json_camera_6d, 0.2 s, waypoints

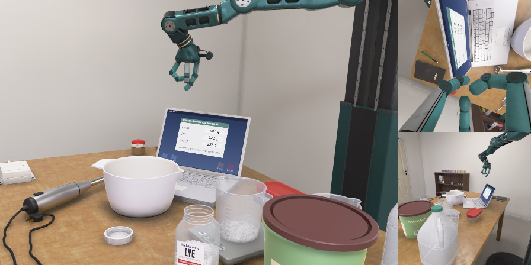R -45 -170 1549, -3 97 22, -87 8 -49, 10, tips 0 3 151, 16 9 115, -16 9 115. Camera 514, 4 -97 -22
{"arm": {"position": [-0.045, -0.170, 1.549], "rotation": [0.497, 0.210, -0.842, -0.867, 0.081, -0.492], "gripper": 0.010, "thumb": [0.000, 0.003, 0.151], "index": [0.016, 0.009, 0.115], "middle": [-0.016, 0.009, 0.115]}}

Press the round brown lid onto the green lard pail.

{"arm": {"position": [-0.045, -0.170, 1.549], "rotation": [0.497, 0.210, -0.842, -0.867, 0.081, -0.492], "gripper": 0.010, "thumb": [0.000, 0.000, 0.152], "index": [0.017, 0.010, 0.112], "middle": [-0.017, 0.010, 0.112]}}
